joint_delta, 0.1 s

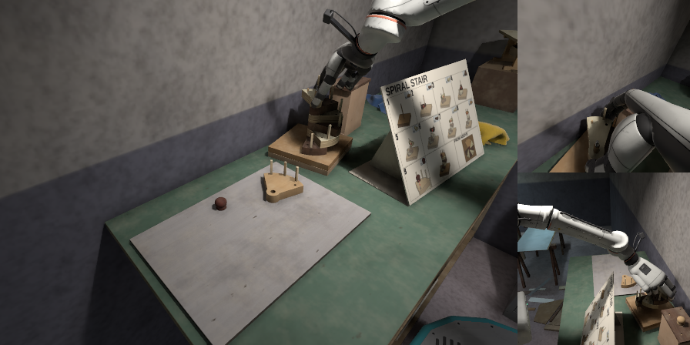R joints 12 25 94 -60 38 104, 770 -224 1034, 45 8 -89, 18 -98 0, 96, tips 21 8 176, 34 126 178, 9 126 178, -15 61 80, -31 60 72. Torso joints 530. Base. Camera 525 635 1349, 38 -73 -56, -89 -46 -1

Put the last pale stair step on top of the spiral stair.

R499500501496501504502t500499500i500501500m500502500r500500500l501500500 B500500500
